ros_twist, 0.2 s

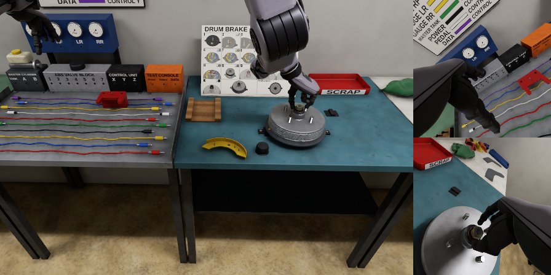R 226 -536 120, 1 0 -100, -5 -100 0, 21, tips 16 22 125, 23 71 126, 5 44 67, -12 42 59, -27 39 54. L 335 328 300, 0 0 -100, -100 0 0, 96, tips 15 12 123, 26 -105 124, 5 -106 125, -16 -106 122, -40 -102 103. Base. Camera -588 -223 635, 78 1 -63, 1 -100 -1

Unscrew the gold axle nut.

right_twist: {linear: {x: 0.003, y: 0.006, z: -0.001}, angular: {x: 0.04, y: -0.02, z: -1.93}}
right_gripper: {position: 0.021}
right_thumb: {thumb_x: -0.005, thumb_y: 0.002, thumb_z: 0.000}
right_index: {index_x: -0.003, index_y: -0.008, index_z: 0.000}
right_middle: {middle_x: 0.000, middle_y: 0.000, middle_z: 0.021}
right_ring: {ring_x: 0.001, ring_y: -0.008, ring_z: 0.019}
right_little: {little_x: 0.002, little_y: -0.007, little_z: 0.015}
left_twist: {linear: {x: 0.000, y: 0.000, z: 0.000}, angular: {x: 0.00, y: 0.00, z: 0.00}}
left_gripper: {position: 0.096}
left_thumb: {thumb_x: 0.000, thumb_y: 0.000, thumb_z: 0.000}
left_index: {index_x: 0.000, index_y: 0.000, index_z: 0.000}
left_middle: {middle_x: 0.000, middle_y: 0.000, middle_z: 0.000}
left_ring: {ring_x: 0.000, ring_y: 0.000, ring_z: 0.000}
left_little: {little_x: 0.000, little_y: 0.000, little_z: 0.000}
cmd_vel: {linear: {x: 0.000, y: 0.000}, angular: {z: 0.00}}
